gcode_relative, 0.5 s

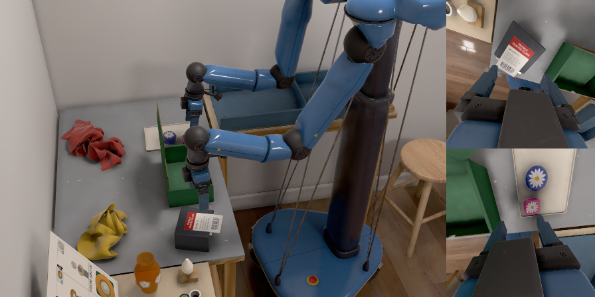R 454 -263 112, 12 -1 -99, -9 -100 0, 66. L 557 179 180, 0 0 -100, 0 -100 0, 94. Base. Camera 899 1428 1446, -25 -73 -64, -95 32 0

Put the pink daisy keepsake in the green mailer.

T1 G91 G1 X2.0 Y-31.4 Z-27.0 A0.0 B-4.2 C-3.1 S66.0
